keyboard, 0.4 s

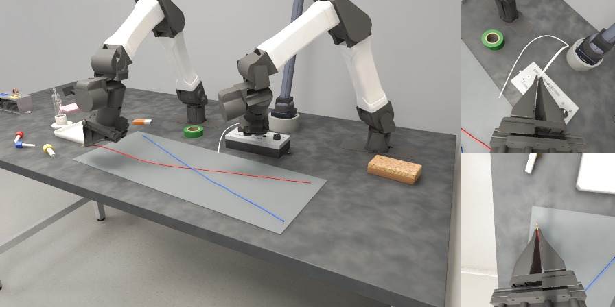R -400 389 936, -35 93 9, 26 0 97, 4. L 36 338 1010, -12 67 73, 99 2 15, 4. Camera 445, -1 42 91, 100 2 0

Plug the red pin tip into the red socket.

R> x4 L> r2 x4
